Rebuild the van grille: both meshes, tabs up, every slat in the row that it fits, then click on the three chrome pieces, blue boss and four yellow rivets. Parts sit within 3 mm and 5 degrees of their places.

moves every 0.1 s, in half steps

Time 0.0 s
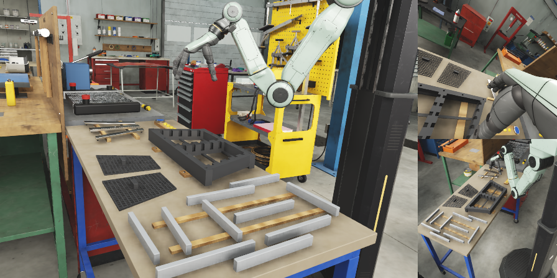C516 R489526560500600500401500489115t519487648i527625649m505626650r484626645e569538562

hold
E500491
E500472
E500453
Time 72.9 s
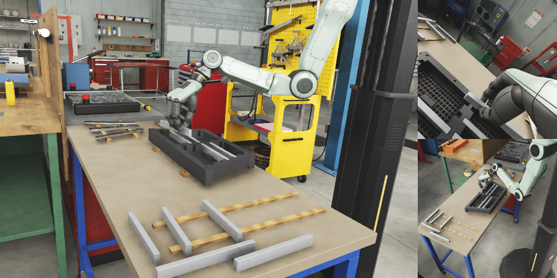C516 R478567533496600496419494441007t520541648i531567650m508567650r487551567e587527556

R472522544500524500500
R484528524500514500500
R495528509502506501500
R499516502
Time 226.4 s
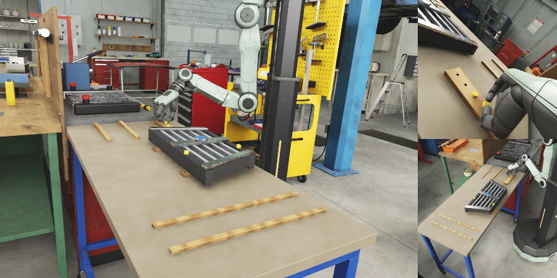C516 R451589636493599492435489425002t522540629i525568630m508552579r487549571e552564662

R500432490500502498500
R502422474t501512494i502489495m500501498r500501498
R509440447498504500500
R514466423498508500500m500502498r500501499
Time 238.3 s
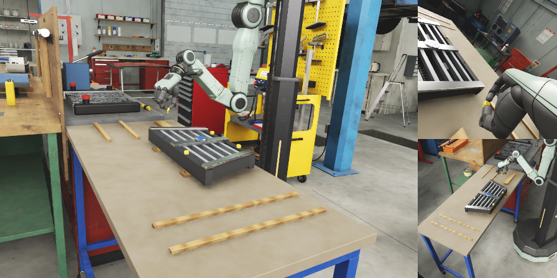C516 R458567596494600492442490419003t522540628i524568630m508554576r487552567e536564659

R509482404500522500500
R510488400500522500500
R508496400498524502500
R508502398498524502500
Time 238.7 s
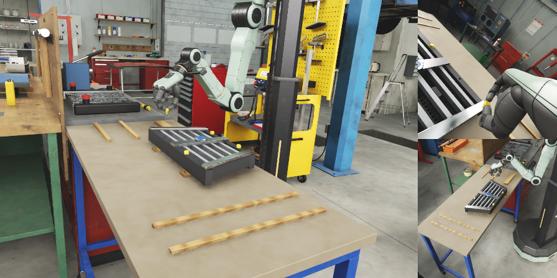C516 R460564574493600494428490431003t522540628i524568630m508554576r487552567e530563650

R510506398498524502500
R510512398498524500500
R508520400500524500500
R506530414500520502500
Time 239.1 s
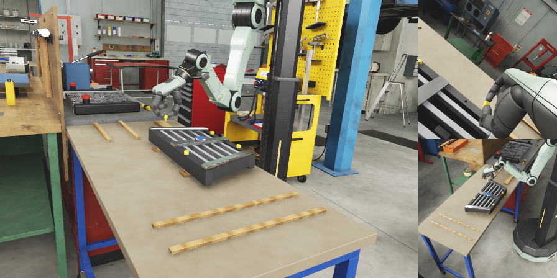C516 R462567552492600495416491446003t522540628i524568630m508554576r487552567e526559636

R505546442498512502500
R503552470498506500500
R501542492
R500528502
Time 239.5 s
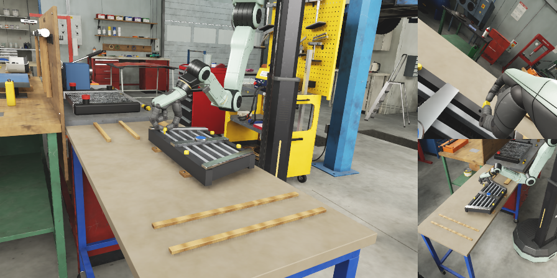C516 R462575543491600496413490452003t522540628i524568630m508554576r487552567e527559633

hold
R498504502
hold
hold
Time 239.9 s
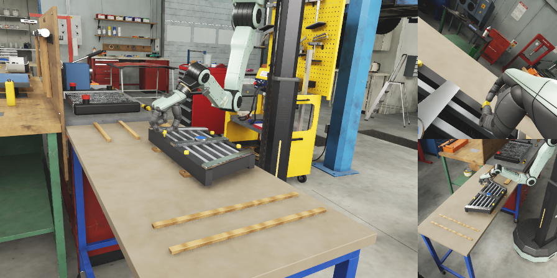C516 R462578543491599495413490452003t522540628i524568630m508554576r487552567e528559634

hold
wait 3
R502500500
R502502502499500496500
R501506504
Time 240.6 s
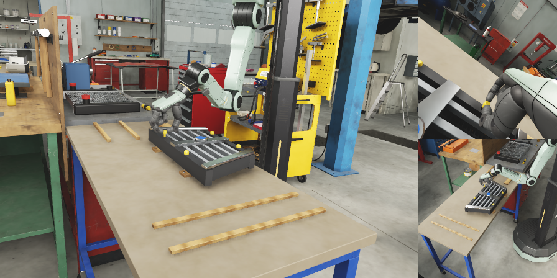C516 R462578543493600494413491452003t522540628i524568630m508554576r487552567e528559634

R502510502498500498500
R500510500
R500510500
R500512500
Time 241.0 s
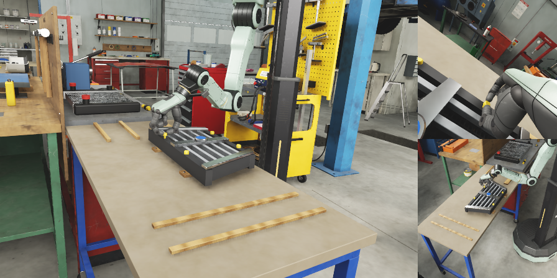C516 R463581543493600494413491452003t522540628i524568630m508554576r487552567e528559635

R500512500
R500508502
R500504500
hold
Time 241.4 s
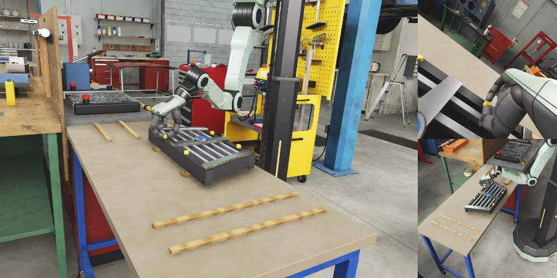C516 R463583543493600494413491452003t522540628i524568631m508554576r487552567e528560636

hold
R500502500
R500506500t502516492i503485491m500500501r500500501
R500514502t503520489i504481488
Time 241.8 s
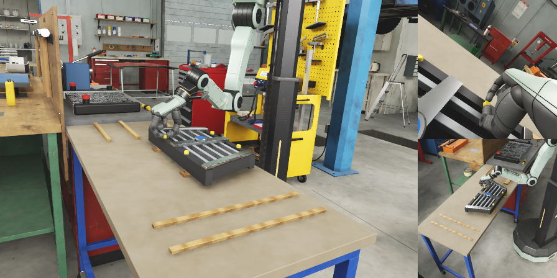C516 R462583543493600494413491452002t522540628i526568631m508554576r486552567e528560636

R500522500t503521489
R502530500t503522489i502479487
R502536500m500500499
R500536502r500500499
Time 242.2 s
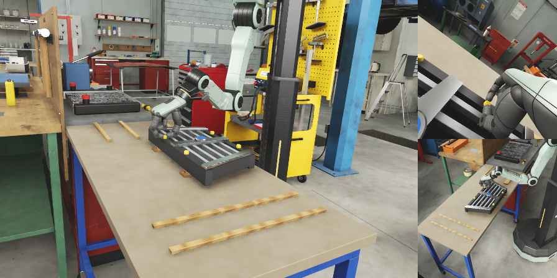C516 R463583543492599492413490452003t522540627i525569630m508554576r486552568e529560637

hold
hold
R500516500t502511496i502489495
R500500500t500501500i500499500r500500501
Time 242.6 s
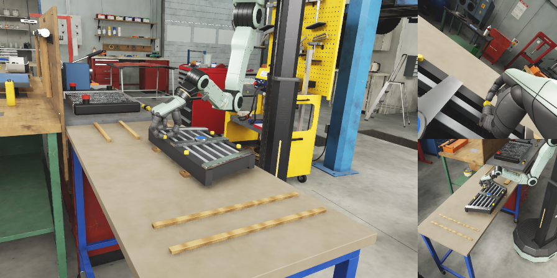C516 R462583543493600493413491452003t522540627i525569630m508554575r486552567e529560636

R500498500t500499500i500501500
hold
Rt500499500i500501500
R500498500t500498500i500501500
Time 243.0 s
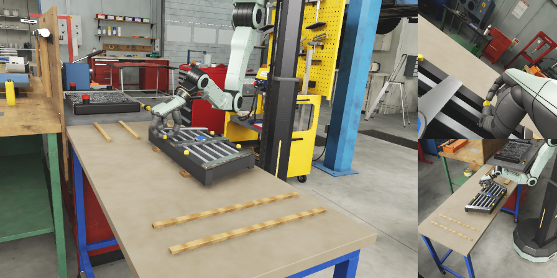C516 R463583543493600494413491452005t522538628i525570631m508554575r486552568e528560636

R500488500t500495500i499505500m500500501
R502474500t500492500i498512499m500499506r500498505
R503456505t500489501i498513500m500499507r500499506
R504444513t500489503i498512500m500500507r500499506
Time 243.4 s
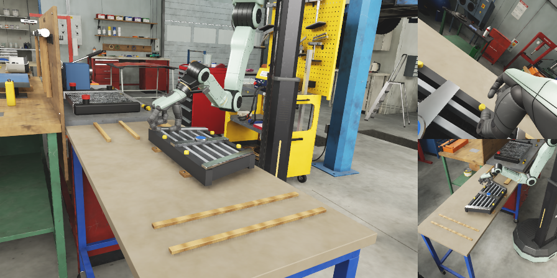C516 R463576544493600494413491452021t522528628i523583630m508553582r487550573e528559635

R512442536t497489508i498510503m500500507r500499506
R523446558t496489513i497510508m500500506r500498505
R529450571t498489515i497511513m500499505r500499504
R531452574t500490513i499507515
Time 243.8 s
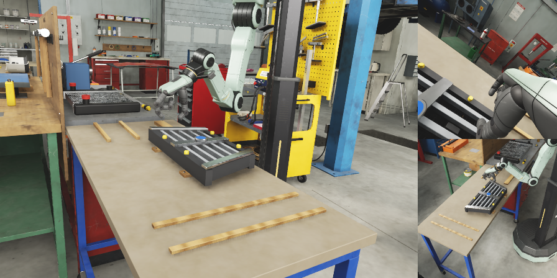C516 R468563557493600493413490452043t519513644i519597642m508552589r487549579e529561639

R529454571t502490507i499509511
R527454569t501491502i500510505
R524458563t501494500
R522466554t500497500
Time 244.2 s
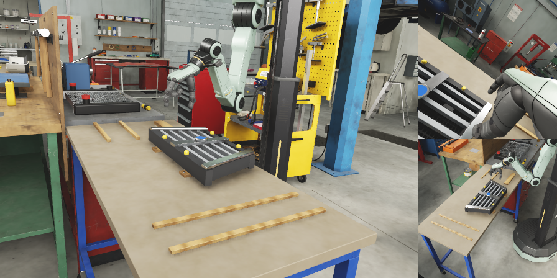C516 R474554572493599493413490452058t520503648i519608650m508552589r487549579e532562644

R516474539t501500500i500501500
R510484526t499501500
R504494513
hold
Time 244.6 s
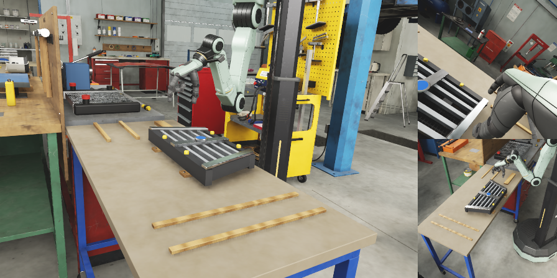C516 R476550576493600493413491452058t520504648i519608650m508552589r487549579e532562646

hold
hold
hold
hold
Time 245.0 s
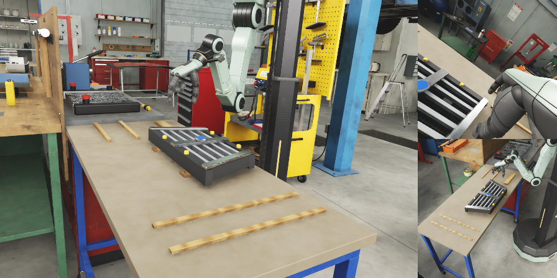C516 R476551576493600494413491452057t519504648i519608650m508552589r487549579e532562645

hold
hold
hold
hold
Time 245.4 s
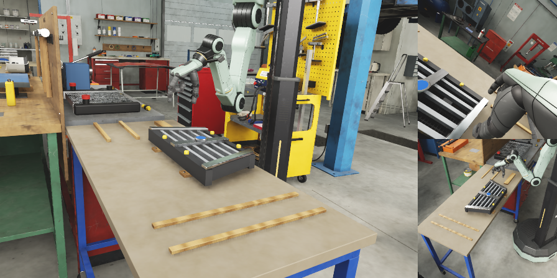C516 R476551576493600494413491452057t519504648i519608650m508552589r487549579e532562645

done
